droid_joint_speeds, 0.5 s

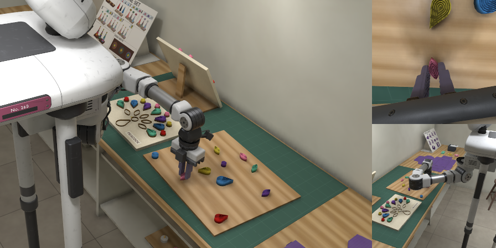R joints -48 88 93 135 93 89 -97, 561 -115 838, 0 -1 -100, 17 -99 1, 17. Torso joints 600. Base. Camera -296 -977 1843, 58 60 -55, 77 -63 11

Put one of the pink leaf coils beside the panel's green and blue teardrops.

[-0.40, 0.04, -0.16, 0.04, -0.15, 0.10, 0.99, 0.88, 0.002, 0.000, 0.000, 0.000]
